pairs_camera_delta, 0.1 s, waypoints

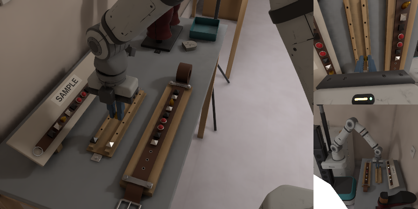R -105 25 719, -2 71 70, 94 25 -22, 12. Camera 586, 1 -72 -70

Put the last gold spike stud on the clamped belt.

position x=+84 y=+65 z=-49 rotation rx=+0.1 ry=-0.1 rz=-0.2 grip=-12
